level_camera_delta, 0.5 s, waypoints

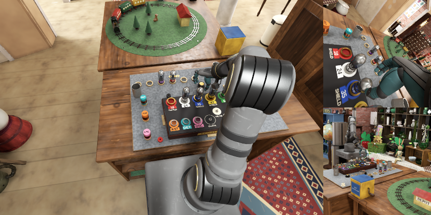R 184 556 500, 1 100 1, -63 0 77, 46, tips 13 10 104, 18 69 105, 3 69 105. Base. Head -9 56. Camera 725, 0 83 56, 100 0 0

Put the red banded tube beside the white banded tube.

R441502585500486500501t500500500i500500500m500500500 B500500500
